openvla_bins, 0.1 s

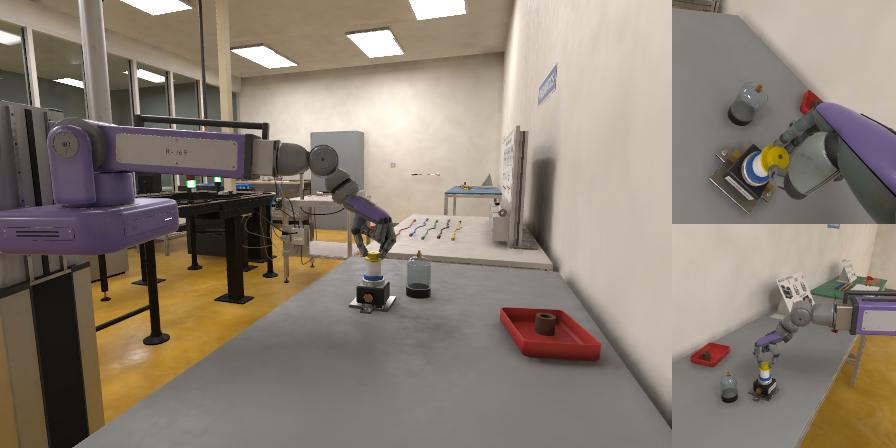R 85 62 885, 0 99 15, 98 3 -20, 22, tips 15 29 122, 24 65 123, 6 67 123, -8 28 66, -16 31 57. Base. Camera 312, -1 -99 -14

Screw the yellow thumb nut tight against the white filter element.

128 128 128 129 170 134 16 129 134 124 128 125 127 128 125 126 128 128 128 128 128 128 128 128 128
